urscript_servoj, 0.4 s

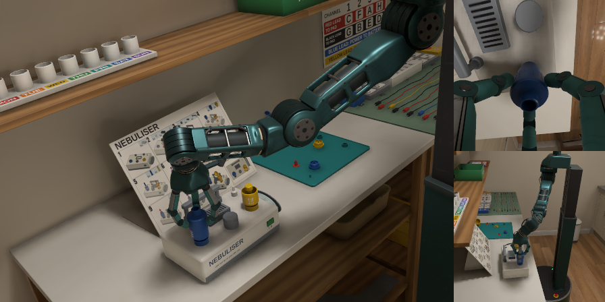R joints -79 56 46 -41 -110 -85, 255 522 154, 0 0 -100, -88 47 0, 48, tips 0 -33 152, 28 16 152, -28 16 152. Torso joints 711. Base. Camera -641 886 827, 78 -41 -47, -52 -84 -13
servoj([-1.3726, 0.9771, 0.8066, -0.7168, -1.9157, -1.4839])
rq_move(172)
set_thumb([0.000, -0.033, 0.152])
set_index([0.028, 0.016, 0.152])
set_middle([-0.028, 0.016, 0.152])
set_torso([0.711])
set_base([0.000, 0.000, 0.0000])

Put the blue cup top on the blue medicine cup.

servoj([-1.3767, 0.8509, 1.0710, -0.7075, -1.7620, -1.8938])
rq_move(158)
set_thumb([0.000, -0.036, 0.152])
set_index([0.031, 0.018, 0.152])
set_middle([-0.031, 0.018, 0.152])
set_base([0.000, 0.000, 0.0001])
